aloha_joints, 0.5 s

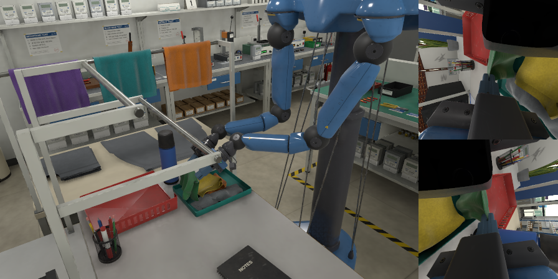R joints 15 -9 98 37 -37 -124, 555 -257 114, 85 15 -50, 52 -9 85, 3. L joints -51 16 70 -51 -50 -27, 556 -154 124, 85 -9 -52, -52 10 -85, 2. Torso joints 732. Base. Camera 1033 823 834, -43 -78 -45, -86 50 -5
[-0.884, 0.284, 1.225, -0.889, -0.877, -0.468, 0.02, 0.259, -0.162, 1.704, 0.651, -0.643, -2.168, 0.03, 0.732, 0.000, 0.000, 0.000]

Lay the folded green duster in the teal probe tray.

[-0.921, 0.267, 1.265, -0.831, -0.967, -0.508, 0.05, 0.291, -0.199, 1.747, 0.639, -0.729, -2.146, 0.02, 0.732, 0.000, 0.000, 0.000]
